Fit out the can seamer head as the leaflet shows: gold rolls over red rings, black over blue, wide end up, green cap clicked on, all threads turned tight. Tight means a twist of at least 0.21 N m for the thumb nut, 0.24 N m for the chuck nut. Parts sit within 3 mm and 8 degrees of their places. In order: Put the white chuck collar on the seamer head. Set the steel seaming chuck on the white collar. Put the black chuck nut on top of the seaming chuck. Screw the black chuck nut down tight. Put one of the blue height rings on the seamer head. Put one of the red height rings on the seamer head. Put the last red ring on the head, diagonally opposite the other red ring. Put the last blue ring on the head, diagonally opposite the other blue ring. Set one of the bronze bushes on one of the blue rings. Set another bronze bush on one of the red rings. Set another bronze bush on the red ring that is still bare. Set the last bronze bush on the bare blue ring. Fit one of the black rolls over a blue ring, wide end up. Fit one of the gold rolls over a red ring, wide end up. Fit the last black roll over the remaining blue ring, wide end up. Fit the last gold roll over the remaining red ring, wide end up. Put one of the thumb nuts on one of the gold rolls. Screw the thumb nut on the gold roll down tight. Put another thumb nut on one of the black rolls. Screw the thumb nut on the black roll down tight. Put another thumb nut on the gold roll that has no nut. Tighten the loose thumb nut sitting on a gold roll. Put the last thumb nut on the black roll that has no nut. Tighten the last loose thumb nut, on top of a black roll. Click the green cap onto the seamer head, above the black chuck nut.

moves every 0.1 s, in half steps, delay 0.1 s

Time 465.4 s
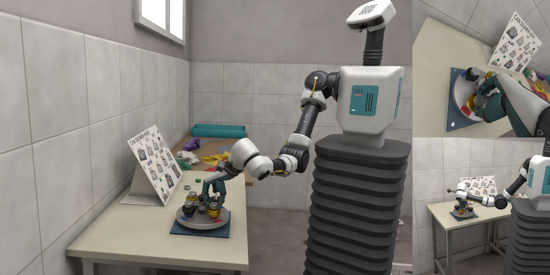C511 R509606500501600500416501554025t513527624i524567626m506568625r490542556l478541551e586575539

R502490501499374502500i500504500
R501496498499376502500t503505500i500494499m499496500r500498510l501498508
R501500498497378501500t503504501i500493500m499496501
R503502499498380499500t503504501m500496501
R504506500498384499500t501499500i499500500m500498500
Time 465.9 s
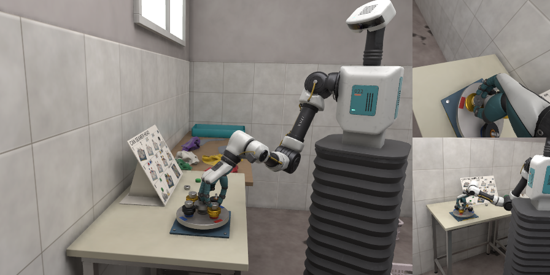C511 R509605501500600501413501451025t514526624i524566626m506567625r490540565l479539558e585583563

R504508500498390499500t500505499i499498499m500498499
R504504500496422499500t500509498i499495498m500497498r500500497l500500498
Rt501511497i499494498m500495498
R504498500498492499500t500508498m500496499r500500497l501500497
Rt500509498r500500497
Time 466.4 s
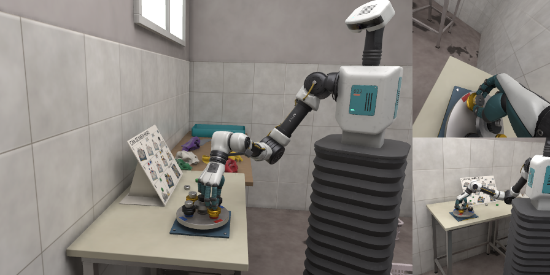C511 R509606501500600500460500408023t516528624i523566625m506566625r490540563l479539557e572577578

Rl501501498
R503498499501516498500t499509498i500494499r500500497l500500498
R503498499501556498500r500500497l500500498
R503498499500592500500
R503498499500612500500r500501497l500501498
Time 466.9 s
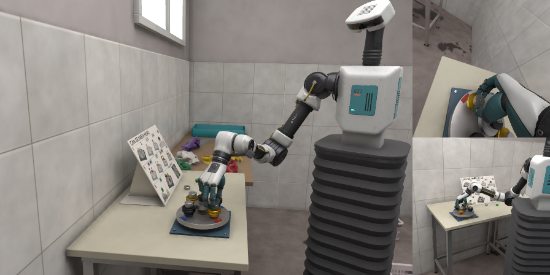C511 R509606501500600501439501420023t513528624i524565625m506566625r490540559l479540554e575578576

R500498500502616501500t504509498m500495498l500501498
R500498500502618501500
R501496498502604501500t508509498r500501499l500501499
R503496499501564503500
R502496501
